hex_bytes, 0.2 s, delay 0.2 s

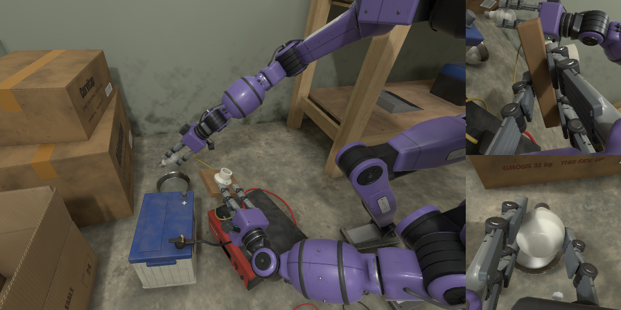R -226 602 740, -71 70 4, 7 1 100, 50. L 0 550 492, -41 0 91, 37 -91 17, 20. Camera 806, 2 63 78, 100 -3 0

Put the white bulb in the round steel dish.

6EF7F68EC800800800AD0800800800800800800FFF
